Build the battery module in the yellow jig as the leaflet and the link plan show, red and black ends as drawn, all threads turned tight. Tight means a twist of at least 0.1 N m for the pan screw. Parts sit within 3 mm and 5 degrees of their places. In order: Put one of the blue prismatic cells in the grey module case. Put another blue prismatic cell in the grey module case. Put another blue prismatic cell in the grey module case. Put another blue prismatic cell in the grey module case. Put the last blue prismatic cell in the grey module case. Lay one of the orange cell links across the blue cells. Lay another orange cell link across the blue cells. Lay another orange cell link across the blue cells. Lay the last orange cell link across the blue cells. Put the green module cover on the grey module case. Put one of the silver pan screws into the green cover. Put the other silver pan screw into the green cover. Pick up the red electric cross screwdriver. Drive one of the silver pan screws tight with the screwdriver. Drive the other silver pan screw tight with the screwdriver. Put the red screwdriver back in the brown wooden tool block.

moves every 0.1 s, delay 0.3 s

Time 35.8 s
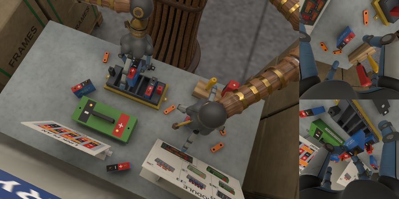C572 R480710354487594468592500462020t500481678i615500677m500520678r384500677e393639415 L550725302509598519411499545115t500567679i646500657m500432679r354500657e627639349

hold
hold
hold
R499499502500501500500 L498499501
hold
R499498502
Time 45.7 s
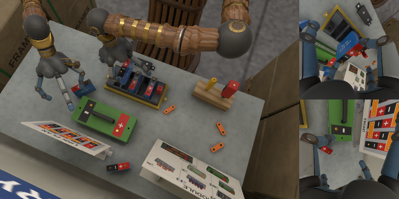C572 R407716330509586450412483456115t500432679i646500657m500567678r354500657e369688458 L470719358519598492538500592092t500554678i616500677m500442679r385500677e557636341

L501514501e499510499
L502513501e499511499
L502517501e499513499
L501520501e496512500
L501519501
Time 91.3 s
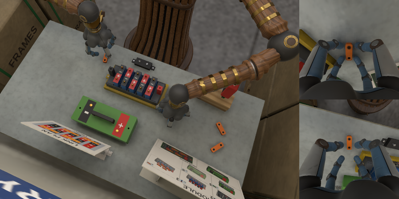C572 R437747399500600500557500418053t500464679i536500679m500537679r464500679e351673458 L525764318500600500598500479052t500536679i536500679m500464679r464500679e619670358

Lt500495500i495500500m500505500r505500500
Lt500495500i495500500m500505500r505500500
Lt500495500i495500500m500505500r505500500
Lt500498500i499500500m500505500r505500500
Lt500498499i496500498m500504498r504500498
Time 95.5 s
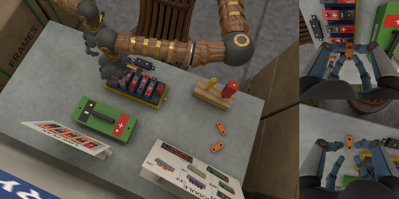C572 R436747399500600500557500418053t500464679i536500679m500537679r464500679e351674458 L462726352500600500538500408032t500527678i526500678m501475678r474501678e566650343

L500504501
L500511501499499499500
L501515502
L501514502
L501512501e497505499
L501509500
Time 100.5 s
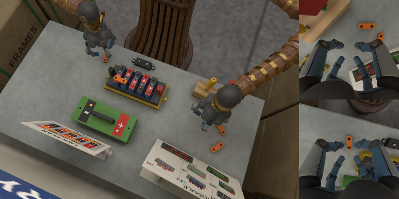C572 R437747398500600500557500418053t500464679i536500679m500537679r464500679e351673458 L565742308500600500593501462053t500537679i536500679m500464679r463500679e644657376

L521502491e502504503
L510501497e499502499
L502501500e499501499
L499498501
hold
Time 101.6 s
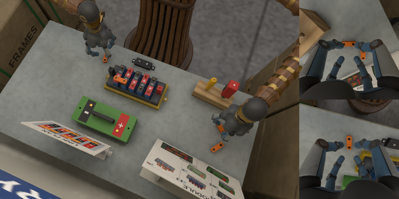C572 R437747398500600500557500418053t500464679i536500679m500537679r464500679e351673458 L586747299500600500593500463053t500537679i536500679m500464679r463500679e649659381

hold
L500506502
L500515502
L499524502
L499527502500500500500e495515496
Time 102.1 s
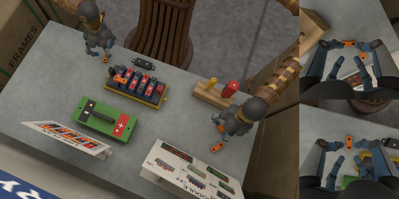C572 R437747398500600500557500418053t500464679i536500679m500537679r464500679e351673458 L586748299500600500593500463053t500537679i536500679m500464679r463500679e649659381

L499525502e495513496
L499518501e495511496
L500513502
L500509502
L500504501
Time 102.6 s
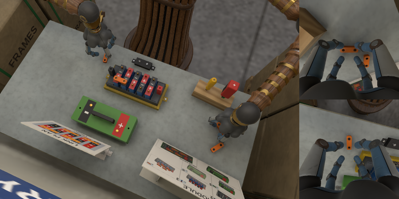C572 R437747398500600500557500418053t500464679i536500679m500537679r464500679e351673458 L585761299500600500593500463053t500537679i536500679m500464679r463500679e647667380

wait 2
Lt500497500i497500500m500502500r503500500
Lt500495500i495500500m500504500r505500500
Lt500495500
Lt500495500i495500500m500504500r505500500
Lt500495500i495500500m500504500r505500500
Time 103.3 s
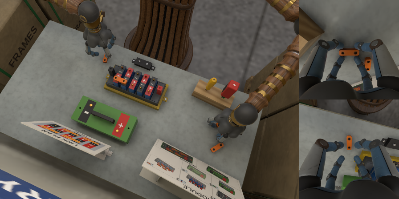C572 R437747398500600500557500418053t500464679i536500679m500537679r464500679e351673458 L586764299500600500593500463053t500536679i536500679m500464679r464500679e647668380

Lt500495500i495500500m500504500r505500500
Lt500495500i495500500m500505500r505500500
Lt500497500i495500500m500505500r502500500
Lt500501500i495500500m500505500r500500499
Lt500497498i496500498m500504498r505500498
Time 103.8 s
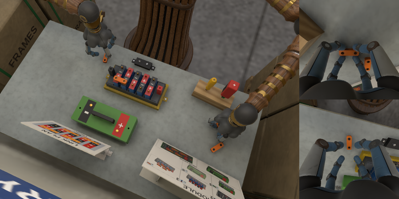C572 R437747398500600500557500418053t500464679i536500679m500537679r464500679e351673458 L586764299500600500593500463039t500528679i529500679m500470679r471500679e647668380

Lt500493497i493499496m500507496r510500496
Lt500492497i493499496r511500496
Lm501507496r509501496
Li493499497
Lr508503496
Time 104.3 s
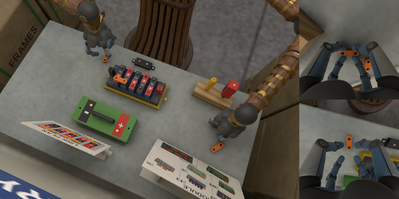C572 R437747398500600500557500418053t500464679i536500679m500537679r464500679e351674458 L586764299500600500593500463033t500526679i525501678m500473678r473499678e647668380

Li493498496
hold
L499498502
L499491502
L497481502i493498497r508504496
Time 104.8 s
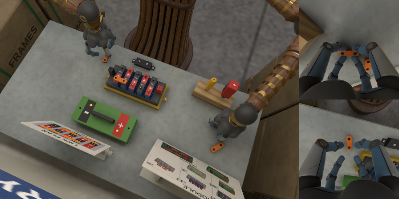C572 R437747398500600500557500418053t500464679i536500679m500537679r464500679e351673458 L586764299500600500593500463032t500525679i525501678m499474678r474499678e647668380

L486473505500498500500
L472471509500496500500e492487490
L461475511500494500500m502505498r508504497e487487485
L455480513500491500500e483491482
L453482516501490500500e482494482
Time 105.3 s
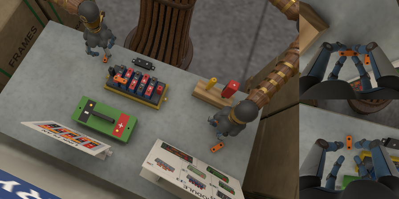C572 R437747399500600500557500418053t500464679i536500679m500537679r464500679e351673458 L579754301500600500594500466032t500525679i525501678m499474677r474499678e646663379

L454481518501490500500e482494483
L455481520500489501500e482495484
L456482522500489501500e481495484
L456482524501489500500i494497497m503506498r508505496e479495483
L457481525501490500500e476495482
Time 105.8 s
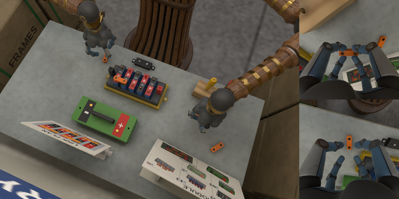C572 R437747398500600500557500418053t500464679i536500679m500537679r464500679e351674458 L556745308500600500598500482032t500525679i525501678m499473678r474499679e640659372

L458482527500490500500e476495483
L459482528500489500500e477493484
L461482530501489501500e476493484
L462482532501490501500e474493485
L463481534500490500500
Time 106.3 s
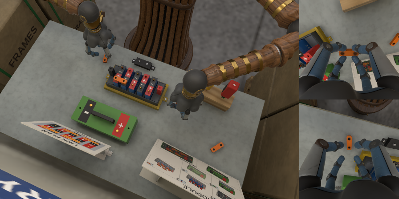C572 R437747398500600500557500418053t500464679i536500679m500537679r464500679e351673458 L532735321501600499600499503032t500525679i525501678m499473678r474500678e629655363

L465482535500489500500
L466482536501489501500e472492487
L468483537501490501500
L470488538501491500500
L473495535501493500500m504506497r508505496
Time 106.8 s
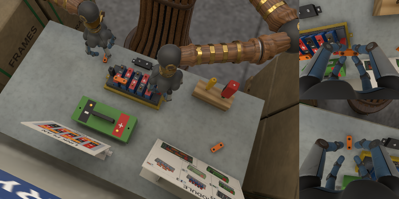C572 R437747398500600500557500418053t500464679i536500679m500537679r464500679e351673458 L511725339500600499597500524032t500525679i525501678m499473678r474500678e616651355

L482506524
L492513512500499501500
L498510504e497504499
Le498499500
L501499501
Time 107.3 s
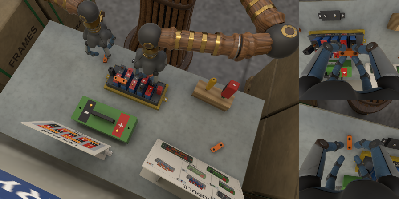C572 R436747399500600500557500418053t500464679i536500679m500537679r464500679e351673458 L497725355501600499593500537032t500525679i525501678m500474678r474499678e601650349

hold
hold
hold
L501500501
L501501501
L501500501
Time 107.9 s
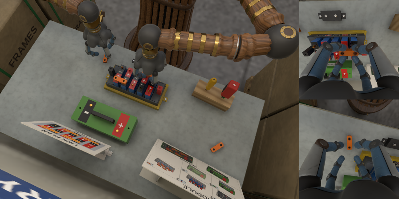C572 R437747399500600500557500418053t500464679i536500679m500537679r464500679e351674458 L497725355500600500593500536032t500525679i525501678m500474678r474499678e601649349

hold
hold
hold
R500507501 L501507501
R501516501 L501515501500501499500e496507498
R501524501e502504500 L501516501t499494497i494497498m505505498e497507498
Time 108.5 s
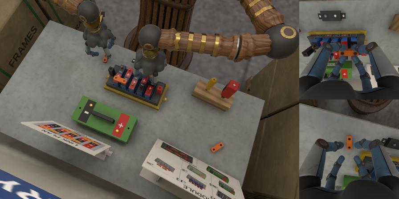C572 R437747399500600500557500418053t500464679i536500679m500537679r464500679e351674458 L497726355500600500593500536032t500525679i525501678m500474678r474499678e601649349

R500528501e504516501 L501514501e498507499
R500525501e503520503 L501512502
R500518501 L500507501
R500514501 L501507501
R501510501 L501507501
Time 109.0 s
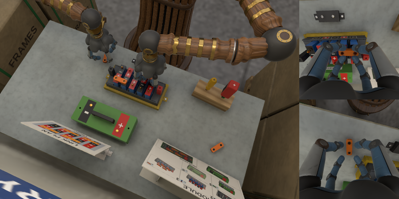C572 R437758399500600500557500418053t500464679i536500679m500537679r464500679e352679458 L498733355501600500593499536032t500525679i526501678m501473678r474499678e601653349

R501504501
L500500501
Rt500503500i498500500m500497500r502500500 Lt500495498i495497498m503505498r506504498
Rt500505500i495500500m500495500r504500500 Lt500498499i498499499m501502499r502501499
Rt500505500 Lt500501500i501500500m500499500r499500500
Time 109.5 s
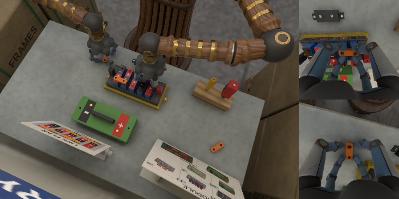C572 R437764399500600500557500418053t500464679i536500679m500536679r464500679e353683459 L498736355501600500593499536032t500525678i526501678m501473678r474499678e601655349

Rt500505500i495500500m500495500r505500500 Lt500502500i502500500m500498500r499500500
Rt500505500i495500500m500495500r505500500 Lt500502500i502500500m501498500r498501500
Rt500505500i495500500m500495500 Lt500503500i503499500m501497500r498501500
Rt500505500i495500500m500495500r505500500 Lt500507500i507499500m501494500r494501500
Rt500502500i495500500m500495500r505500500 L501500501t500507500m500494500r493501500
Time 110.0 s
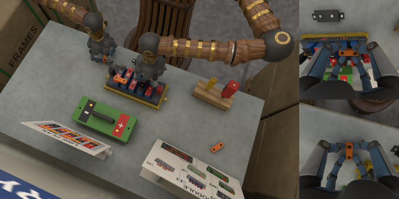C572 R437764399500600500557500418040t500471679i531500679m500530679r469500679e353683459 L498737355501600500593499536036t500527679i527501678m500472678r472498678e600655349

R500501501t500499500i500500499m500499500r505500500 Lr495501500
Rt500503498i495500498m500496498r504500498 Lm499499500
Rt500507497i491500496m500492496r507500496
Rt500508497i490499496m499491496r507500496 Lm500500501
L500499501
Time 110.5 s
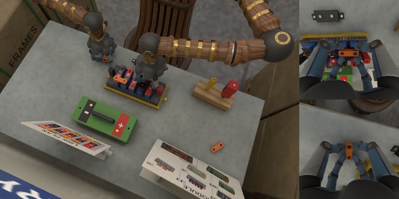C572 R437764398500600500557500418035t500473679i528500679m501527679r473500679e353683459 L498737355501600500593499536049t500535679i534500678m500465678r466500678e601655349

Rt500505498r506502497
hold
Ri492497496
hold
R501499501 L500498501
R501491501 L500490501
R501482501500499500500 L502480499t500502500i503500500m500498500r498500500
R503472500500494500500 L510472492500498500500
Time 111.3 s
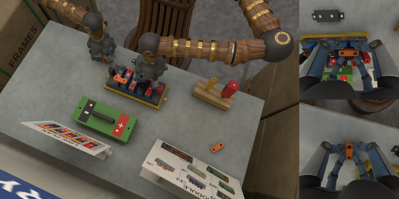C572 R437764399500600500557500418031t500475678i526501678m501526678r474499678e353683459 L498737355501600500593499536049t500535679i534500678m500466679r466500678e601655349

R507466500500490500500 L519469483500495500500e518483507
R511468499500486500500t500506497i492496496m498493496r506503497 L528479474500492500500e528485511
R516474498500483500500e504481481 L535492467500489500500
R521480497500483500500 L537502464500487500500
R525485496500483500500 L537508464500486500500
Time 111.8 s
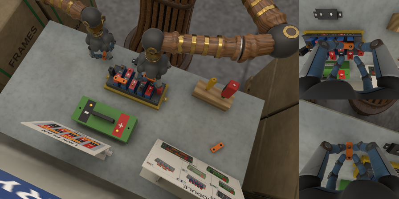C572 R439751398500600500566500424031t500475679i526501678m501525678r474499678e352675455 L503724350500600500591500540053t500537679i537500678m500464679r464500678e609647352

R526489495500482500500 L536512465500486500500
R526489493500482500500 L536512464499487500500e521506512
R525489491500483500500 L536512465499487500500e518505511
R524489489500483500500i492495496m497493497r506503497 L536511466499487500500e514508509
R523490486500483500500 L536512466499486499500e512508508
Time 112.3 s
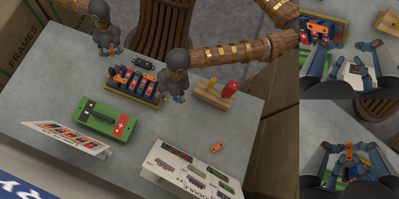C572 R451742396500600500587500451031t500475678i526501678m501526678r474499678e359668441 L524728330500600501578500562053t500537679i537500679m500464679r464500678e625650360

R521490484500483500500 L536512465499486499500e510508506
R519489483500483499500 L535512465499487500500e507508505
R517488481500483499500 L535511465499487500500e507508505
R516489480499482500500e517491480 L534511466499487500500e502508503
R515489479499482500500e517490482 L535511466499486500500e502509501
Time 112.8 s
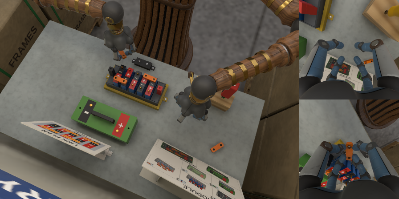C572 R463737389499600500598501479031t500475678i526501678m501526678r474499678e368664429 L543734312500600501562499579053t500537679i537500679m500464679r464500678e632654365

R513489477499483500500 L536511465499486499500e498509499
R512490477500483500500 L535512466499487499500e496510497
R510489476500484499500 L533511467499489500500e495508497
R509489475499485499500 L531510469499491500500e493508496
R508490478499490500500 L524506476498495499500
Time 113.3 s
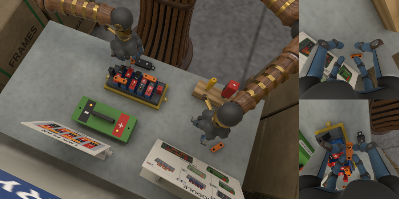C572 R473730375499600500599501517031t500475678i526501678m501526678r474499678e379659417 L565742290500600501537499593053t500537679i537500679m500464679r464500678e634659367

R506494483499495500500 L515505485498498499500
R502496491499498500500i492495497m496493497r506504497 L506501493
R500498499 L501499499
hold
hold
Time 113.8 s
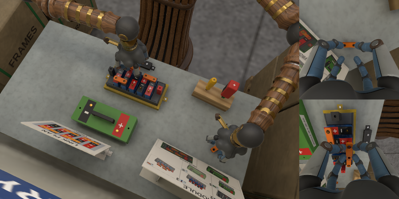C572 R478726363500600500593500536031t500475678i526501678m501526678r474499678e386656411 L579747276499600501526500597053t500537679i537500679m500464679r464500678e632662366

hold
hold
L498498501
hold
hold
hold
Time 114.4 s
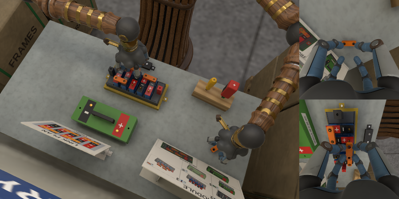C572 R478726363500600500593500536031t500475678i526501678m501526678r474500678e386656411 L579747276500600500526500597053t500537679i537500679m500464679r464500678e632661366

R499507501500499501500 L499506502
R499514501501499501500 L499515502
R499516501501499501500 L499524502
R499513501 L499528501e493515497
R499510502 L499525502e492513495
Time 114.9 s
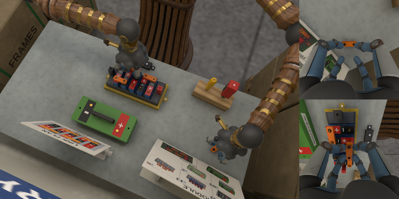C572 R478729363499600501593501537031t500475678i526501678m501526678r474500678e386658411 L579750276500600500526500597053t500537679i537500679m500464679r464500678e632664366

R499508502t501506497m496493498r505505498 L500517502e494512497
R499507502 L500512502e495509498
R500507502 L500509502500500500500
R500504501 L500504501
hold
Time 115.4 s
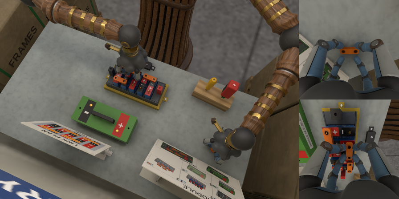C572 R478735363498600501593501538032t500475678i526501678m501526678r474500678e386661411 L579762276500600500526500597053t500537679i537500679m500464679r464500678e630669365

hold
Rt501505498i494496497m497495497r504503498 Lt500497500i498500500m500502500r502500500
Rt500502499i498499499m499498499r501501499 Lt500495500i496500500m500505500r504500500
Rt500499500i501500500m500501500r499500500
Rt500499500i501500500m500501500r498500500 Lt500495500i496500500m500505500r504500500
Rt500498500i502499500m499502500r498501500 Lt500495500i496500500m500505500r504500500
Rt500497500i503499500m499503500r497501500 Li496500500m500505500r504500500
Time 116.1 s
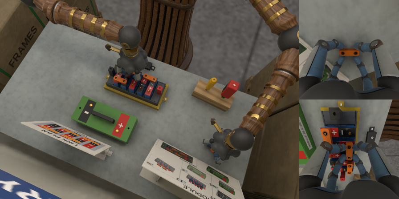C572 R478736363498600501593501538032t500474679i527501679m501526678r474500678e386662411 L579764276500600500526500597047t500533679i535500679m500467679r466500678e630670365

Rt500493500i506499500m499507500r494501500 Lt500495500i496500500m500505500r504500500
Rt500493500i507499500m499507500r493500501 Lt500495500i496500500m500505500r504500500
Ri504499500r495500501 Lt500501500i495500500m500502500r505500500
Rt500498500m500502500r498500501 Lt500499499i499499499r501500499
Lt500496498i495499498m500506497r505501498
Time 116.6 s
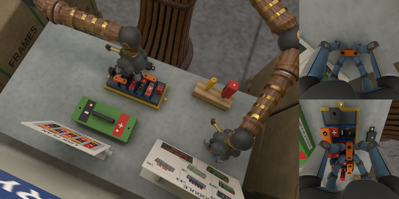C572 R478737363498600501593501538043t500469679i531500679m501531678r469500678e387662411 L579764276500600500526500597034t500527679i530500679m500473679r471500679e630670365

Lt500492497i492499496m500510496r508501496
hold
Lm500509496
Lm501508496
hold
hold
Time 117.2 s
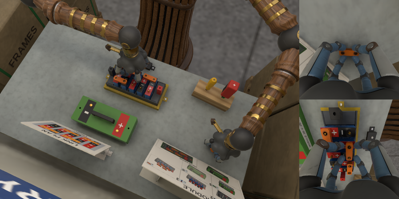C572 R478737363498600501593501538049t500465679i534500679m500534678r466500679e387662411 L579764276500600500526500597031t500525679i527501678m500475679r473499678e630670365

R499490502 L499490502
R498479502500501500500e500487499 L495480503
R493468503498505500500e495481503 L483473507500502500500
R487461505497509500500e490479507 L468473513500504500500
R484463505496513500500e488480509 L457477517500508500500e491496494
R484470505495516500500e489483510 L452484520500511500500e484493488
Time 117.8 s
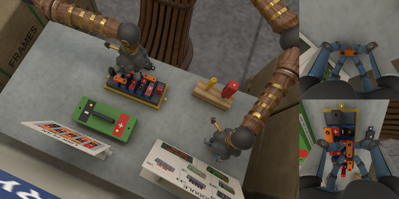C572 R477731363498600500593502536049t500465679i534500679m500534678r466500679e386659411 L577759277500600500526500596030t500525679i527501678m500475678r473499678e630668365

R486473505494517500500 L451486521500512500500
R485474505494517500500 L452486523500513500500m502508496r508503496
R485474505495517500500 L452485525501513500500e479495487
R484474505495517499500 L453485527501512500500e478494487
R484474505494516499500 L454486529501512500500e480495489
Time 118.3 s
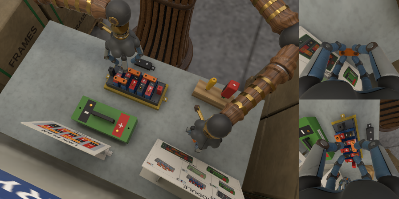C572 R469713365497600491600504508049t500465679i534500679m500534678r466500679e379648417 L552749286500600499544500590030t500525679i527501678m500475678r473499678e626662361

R484474506494516499500 L455486531500513501500e480494489
R484474506494517498500 L457485532500513501500e479494489
R484474505494517497500 L457485533501513500500e477495489
R484474505494516497500 L458485534501513500500e475497489
R484474506494516497500 L459486536500512500500e476497490
